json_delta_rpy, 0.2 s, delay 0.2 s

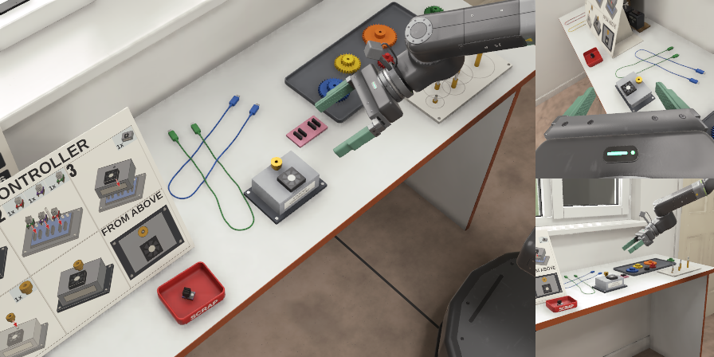R 535 274 920, 47 67 -57, 77 -62 -10, 110. Camera 64 1062 1980, 37 -47 -80, -79 -61 0

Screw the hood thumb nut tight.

{"done": true}
